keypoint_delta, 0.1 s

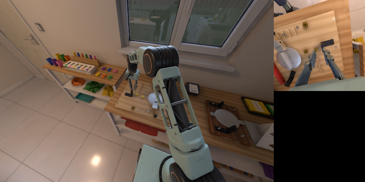R -32 596 567, 0 100 0, -95 0 32, 30. Base. Camera 730, 0 75 66, 100 0 0

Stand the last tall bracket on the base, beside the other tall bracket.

R501500500499499500499499500 B500517500
